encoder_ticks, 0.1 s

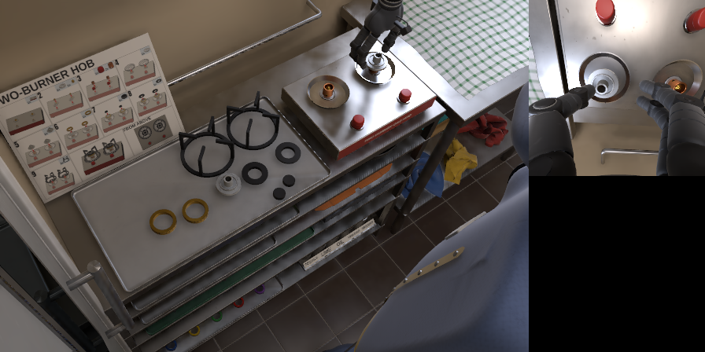R joints 113 70 -125 107 -74 2 45, 649 -568 154, 1 0 -100, 19 98 0, 72, tips 0 -48 177, 15 47 178, -15 46 178. Torso joints 830. Base. Camera 143 457 1229, 34 -40 -85, -71 -70 4
3329,2850,622,3266,1204,2073,2565,72,0,-48,177,15,47,178,-15,46,178,830,0,0,2048

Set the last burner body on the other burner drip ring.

3327,2807,628,3302,1205,2081,2612,73,0,-49,177,15,48,178,-15,47,178,831,0,0,2048
